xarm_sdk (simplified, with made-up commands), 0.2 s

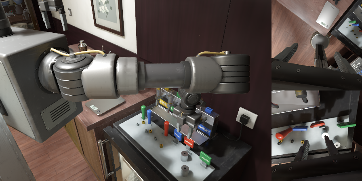R 421 -461 137, 0 0 -100, -32 -95 0, 46. L 384 186 560, 0 0 -100, 0 -100 0, 110. Base. Camera -229 -616 766, 72 45 -53, 50 -86 -4
right.set_servo_cartesian([420.9, -461.3, 136.7, -179.9, 0.2, -18.5])
right.set_gripper_position(358)
left.set_servo_cartesian([384.2, 185.9, 559.9, 180.0, 0.1, 0.0])
left.set_gripper_position(850)
base.move(0.0, 0.0, 0.0)

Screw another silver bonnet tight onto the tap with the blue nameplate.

right.set_servo_cartesian([392.6, -480.6, 100.7, -179.9, 0.1, -15.4])
left.set_servo_cartesian([383.9, 186.3, 559.9, 180.0, 0.0, 0.0])
